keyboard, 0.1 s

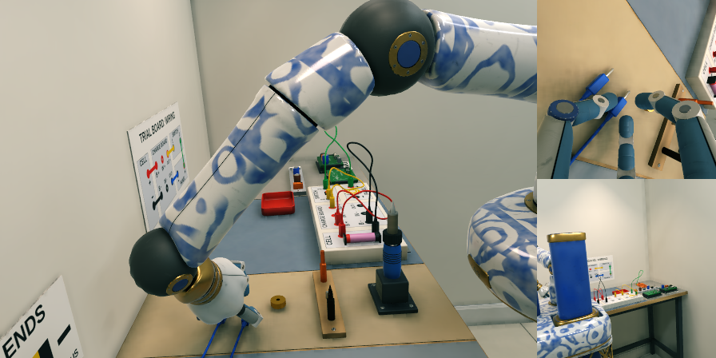R -78 395 574, 22 71 67, 93 -36 7, 24, tips 0 -20 146, 17 10 146, -17 10 146. Base. Camera 1234, -3 31 95, 100 8 0

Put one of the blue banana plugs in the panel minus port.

> d2 f2 w1 x9
